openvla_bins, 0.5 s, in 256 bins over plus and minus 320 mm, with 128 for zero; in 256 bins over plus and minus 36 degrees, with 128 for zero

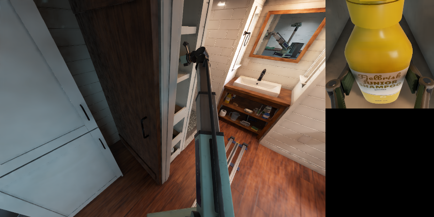R 91 -365 850, -68 -13 72, 70 -43 57, 74. Base. Head -6 37. Camera 734, 0 -80 -60

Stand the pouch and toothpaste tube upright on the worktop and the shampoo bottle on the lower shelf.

126 128 131 128 128 128 171 128 128 128 128 128
